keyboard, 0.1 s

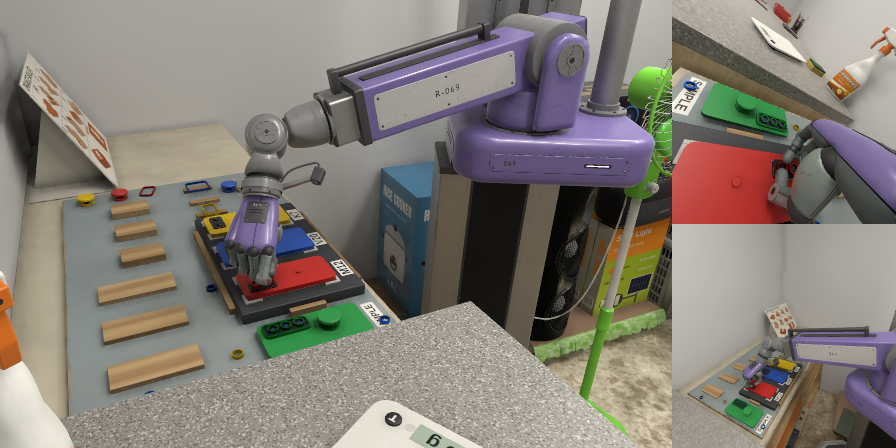R -109 481 743, -1 100 0, -10 0 -99, 0, tips 19 35 105, 19 59 104, 7 32 72, -8 29 66, -18 31 58. Base. Camera 526, 0 45 89, 100 0 0

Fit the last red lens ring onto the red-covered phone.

> d1 f1 index -1 1 -1
